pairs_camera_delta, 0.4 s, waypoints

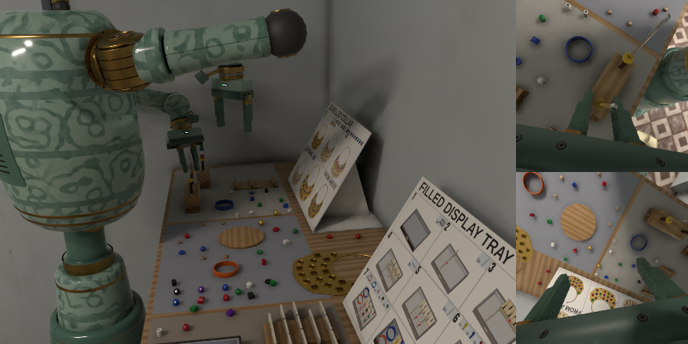R -63 -124 1320, 4 95 32, -71 -20 67, 93. L -208 -14 1568, 24 96 -16, -91 16 -39, 26. Base. Camera 591, -4 -95 -32

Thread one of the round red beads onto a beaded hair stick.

R: position x=+3 y=+122 z=-98 rotation rx=-4.7 ry=+3.0 rz=+6.9 grip=-70 | L: position x=-13 y=-123 z=-16 rotation rx=+1.5 ry=-14.8 rz=-3.7 | base forward=+0 left=+0 turn_left=+0.0
